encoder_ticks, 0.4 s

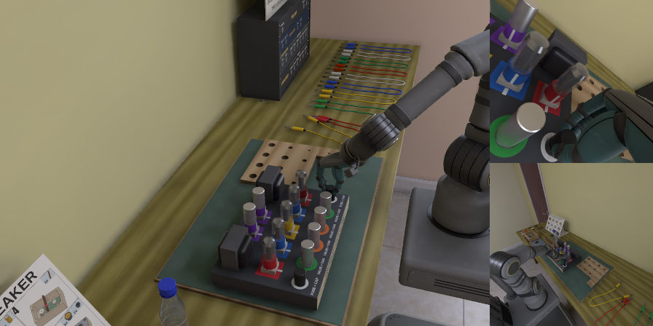R joints -57 -19 -27 144 -58 45 95, 361 72 84, 0 1 -100, 90 -43 -1, 15, tips 13 24 104, 18 50 105, 4 53 105. Torso joints 460. Base. Camera 194 988 781, 32 -77 -55, -94 -35 -5
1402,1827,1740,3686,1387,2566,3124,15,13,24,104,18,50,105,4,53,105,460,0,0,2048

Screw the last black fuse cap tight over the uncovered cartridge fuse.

1406,1937,1781,3599,1489,2697,3310,0,14,35,101,17,43,103,4,49,103,460,0,0,2048
